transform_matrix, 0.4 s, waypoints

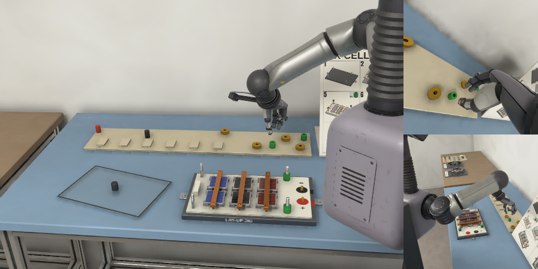R 535 -291 74, 0 -3 -100, 26 -97 3, 24, tips 13 21 105, 20 58 105, 5 58 106, -9 34 56. Base. Camera -297 663 694, 69 -57 -45, -65 -75 -5
matrix: 0.966 0.257 0.002 0.535 0.257 -0.966 -0.030 -0.291 -0.006 0.030 -1.000 0.074; gripper: 0.024; thumb: 0.013 0.021 0.105; index: 0.020 0.058 0.105; middle: 0.005 0.058 0.106; ring: -0.009 0.034 0.056
base: 0.000 0.000 0.000

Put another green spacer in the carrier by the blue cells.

matrix: 0.963 0.271 0.009 0.539 0.271 -0.962 -0.035 -0.293 -0.001 0.036 -0.999 0.023; gripper: 0.025; thumb: 0.012 0.021 0.105; index: 0.020 0.057 0.105
